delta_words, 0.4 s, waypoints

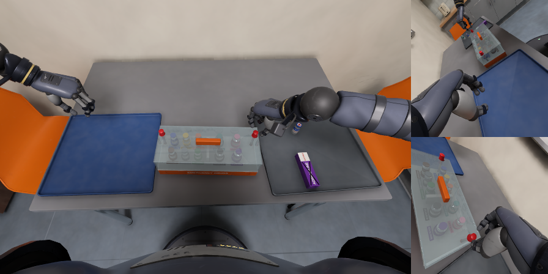R 166 504 350, 0 100 0, -63 0 78, 13, tips 15 27 124, 15 67 125, 7 44 74, -10 40 66, -22 39 60. L -390 462 385, 0 100 0, -100 0 -8, 26, tips 15 -26 124, 24 -67 126, 7 -67 125, -10 -40 66, -21 -39 59. Base. Head -1 58. Camera 1376, 0 85 53, 100 0 0

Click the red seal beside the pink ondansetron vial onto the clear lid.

R down 13 open 1t500500500i500500500m500500500r500500500l500500500 L right 0 open 1t500501500i500500500r500500499l499500500 B500500500 E500500
